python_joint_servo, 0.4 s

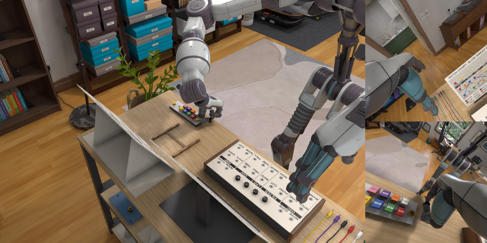R joints 84 37 -95 92 102 -96 -127, 548 -164 27, 0 0 -100, -100 -4 0, 4, tips 24 39 133, 27 73 135, 9 54 81. L joints 99 64 -59 88 73 -80 20, 771 487 483, 0 0 -100, -100 0 0, 119, tips 22 14 152, 30 -130 154, 6 -130 154. Torso joints 533. Base. Camera 1186 669 936, -38 -65 -66, -86 52 -1
right.servo_j([1.473, 0.653, -1.656, 1.604, 1.786, -1.677, -2.223])
right.gripper.move(0.004)
right.move_thumb(0.024, 0.039, 0.133)
right.move_index(0.027, 0.073, 0.135)
right.move_middle(0.009, 0.054, 0.081)
left.servo_j([1.724, 1.117, -1.038, 1.533, 1.271, -1.404, 0.355])
left.gripper.move(0.119)
left.move_thumb(0.022, 0.014, 0.152)
left.move_index(0.030, -0.130, 0.154)
left.move_middle(0.006, -0.130, 0.154)
torso.move(0.533)
base.move(0.000, 0.000, 0.000)

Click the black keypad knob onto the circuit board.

right.servo_j([1.499, 0.681, -1.639, 1.627, 1.801, -1.719, -2.237])
right.gripper.move(0.000)
right.move_thumb(0.025, 0.044, 0.131)
right.move_index(0.028, 0.067, 0.133)
right.move_middle(0.009, 0.055, 0.079)
left.servo_j([1.724, 1.117, -1.039, 1.534, 1.271, -1.405, 0.356])
